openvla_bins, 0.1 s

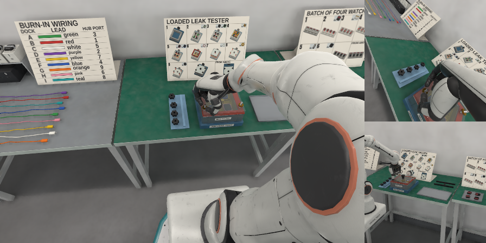R 94 -57 756, -1 59 81, -58 -66 47, 9, tips 24 44 155, 25 89 157, 9 61 101, -14 58 88, -31 56 80. Base. Head -6 54. Camera 673, 0 -59 -81

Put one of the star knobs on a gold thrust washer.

128 128 128 128 128 128 18 128 128 128 128 128 128 128 127 130 128 128 129 128 128 128 128 128 128 128 128
